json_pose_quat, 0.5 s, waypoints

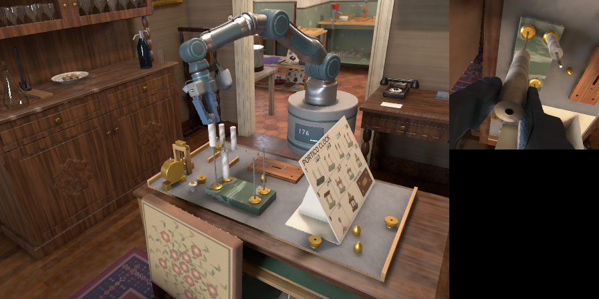R 719 -135 336, 2 30 -95, -100 7 0, 26. Base. Camera 1615 580 796, -71 -54 -45, -58 81 -6
{"arm": {"position": [0.719, -0.135, 0.336], "rotation": [0.110, -0.674, 0.723, 0.104], "gripper": 0.026}, "base": [0.000, 0.000, 0.000]}

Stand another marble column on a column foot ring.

{"arm": {"position": [0.719, -0.135, 0.221], "gripper": 0.000}}
